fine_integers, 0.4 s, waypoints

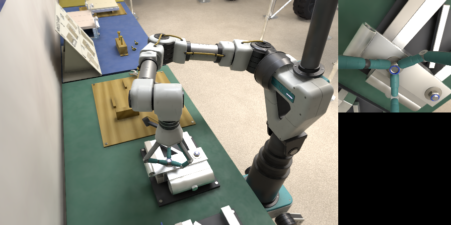R 519 45 56, 0 0 -100, -98 -22 0, 14, tips 0 -13 167, 12 6 166, -12 7 167. Base. Camera 658 509 730, -21 -72 -66, -96 28 0
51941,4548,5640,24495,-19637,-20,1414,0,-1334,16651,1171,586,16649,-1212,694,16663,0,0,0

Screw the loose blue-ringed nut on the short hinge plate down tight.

51859,4557,5711,10657,-29568,4,1,0,-612,16260,300,192,16164,-410,244,16251,-3,-3,1
